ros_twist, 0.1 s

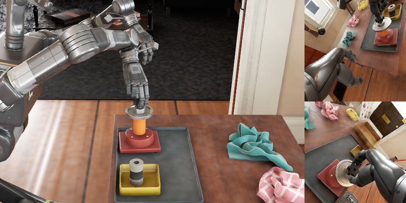R 499 -46 192, 0 0 -100, 40 -92 0, 40, tips 14 19 124, 24 74 125, 6 74 125, -10 41 58, -22 39 53. L 478 235 240, 1 0 -100, -77 64 0, 56, tips 15 -11 125, 23 -82 126, 6 -82 125, -10 -40 66, -22 -39 59. Base. Camera 591 -1507 945, -3 89 -46, 100 4 2

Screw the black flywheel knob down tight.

right_twist: {linear: {x: 0.000, y: 0.000, z: 0.000}, angular: {x: 0.07, y: -0.01, z: 2.09}}
right_gripper: {position: 0.047}
right_thumb: {thumb_x: 0.010, thumb_y: 0.006, thumb_z: 0.000}
right_index: {index_x: 0.000, index_y: 0.000, index_z: 0.000}
right_middle: {middle_x: 0.000, middle_y: 0.000, middle_z: 0.000}
right_ring: {ring_x: 0.000, ring_y: -0.010, ring_z: 0.020}
right_little: {little_x: 0.000, little_y: 0.000, little_z: 0.020}
left_twist: {linear: {x: 0.000, y: 0.000, z: 0.000}, angular: {x: 0.00, y: 0.00, z: 0.00}}
left_gripper: {position: 0.057}
left_thumb: {thumb_x: 0.000, thumb_y: 0.000, thumb_z: 0.000}
left_index: {index_x: 0.000, index_y: 0.000, index_z: 0.000}
left_middle: {middle_x: 0.000, middle_y: 0.000, middle_z: 0.000}
left_ring: {ring_x: 0.000, ring_y: 0.000, ring_z: 0.000}
left_little: {little_x: 0.000, little_y: 0.000, little_z: 0.000}
cmd_vel: {linear: {x: 0.000, y: 0.000}, angular: {z: 0.00}}
